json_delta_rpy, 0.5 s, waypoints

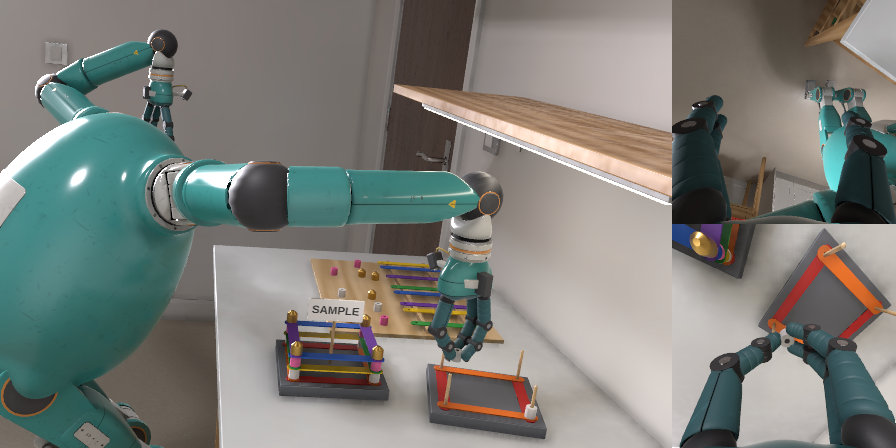R 324 -648 107, 4 1 -100, 100 -1 4, 4, tips 0 -11 145, 12 10 147, -12 11 146. L 264 390 236, 0 -1 -100, 0 -100 1, 126, tips 0 75 145, 12 -74 147, -12 -74 147. Base. Camera -433 -1338 537, 58 78 -25, 82 -57 11

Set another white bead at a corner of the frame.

{"right": {"position": {"x": -15.8, "y": -26.6, "z": -5.3}, "rotation": {"roll": -0.6, "pitch": -0.1, "yaw": 0.0}, "grip": 0.00, "thumb": {"thumb_x": 0.0, "thumb_y": 7.1, "thumb_z": -2.9}, "index": {"index_x": 0.0, "index_y": -6.8, "index_z": -2.8}, "middle": {"middle_x": 0.0, "middle_y": -6.0, "middle_z": -2.2}}, "left": {"position": {"x": 0.1, "y": 0.0, "z": -0.4}, "rotation": {"roll": 0.6, "pitch": -0.3, "yaw": 0.1}}, "base": {"forward": -0.3, "left": 0.1, "turn_left": 0.0}}
